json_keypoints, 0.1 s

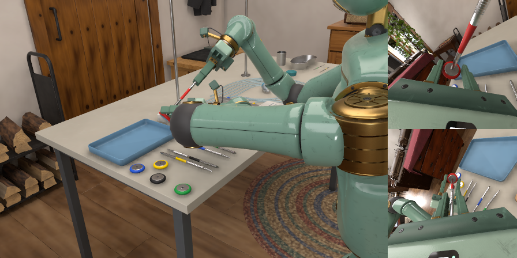R 594 -119 225, 37 72 -59, 52 -68 -51, 18. L 644 -22 146, 98 20 -7, 8 -66 -74, 44. Camera 108 762 536, 45 -78 -42, -88 -48 -5
{"right": {"points": [550.2, -205.1, 295.7, 584.5, -105.7, 234.7, 604.0, -131.7, 215.2]}, "left": {"points": [527.0, -45.4, 154.4, 646.9, -42.7, 122.3, 641.7, -0.3, 169.8]}}

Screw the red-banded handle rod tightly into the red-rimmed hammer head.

{"right": {"points": [551.2, -204.8, 296.1, 581.1, -106.8, 230.8, 608.7, -130.2, 219.4]}, "left": {"points": [526.9, -45.3, 154.6, 646.4, -39.3, 126.1, 641.9, -3.4, 166.3]}}
